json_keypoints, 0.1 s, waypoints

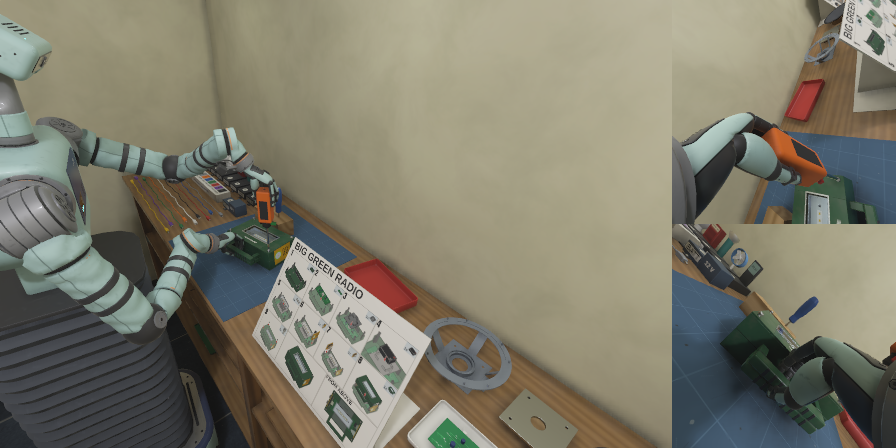R 437 51 46, 39 15 -91, 85 33 42, 15, tips 12 24 104, 18 51 105, 3 52 105. L 519 -47 264, -1 -2 -100, -86 50 0, 36, tips 6 -17 107, 21 -65 109, 1 -67 111. Base. Camera 207 -927 738, 47 72 -51, 85 -53 4
{"right": {"points": [389.9, 33.2, 155.2, 422.5, 45.0, 39.1, 451.8, 56.2, 53.6], "thumb": [12.4, 24.4, 104.1], "index": [18.0, 51.1, 105.0], "middle": [3.4, 52.1, 105.1]}, "left": {"points": [520.7, -44.6, 383.8, 494.7, -33.2, 263.9, 543.3, -61.6, 263.9], "thumb": [5.8, -17.2, 106.7], "index": [21.4, -65.2, 108.7], "middle": [1.3, -67.1, 111.4]}, "base": [0.0, 0.0, 0.000]}

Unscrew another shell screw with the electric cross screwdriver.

{"right": {"points": [390.0, 32.8, 155.5, 428.3, 47.1, 42.3, 445.4, 53.8, 50.7], "thumb": [13.4, 38.4, 100.1], "index": [17.0, 40.3, 101.1], "middle": [3.5, 48.3, 103.3]}, "left": {"points": [531.4, -41.2, 388.4, 511.7, -33.1, 268.5, 547.3, -53.8, 268.3], "thumb": [10.4, -51.3, 98.0], "index": [20.8, -53.6, 107.9], "middle": [2.1, -51.6, 108.9]}}
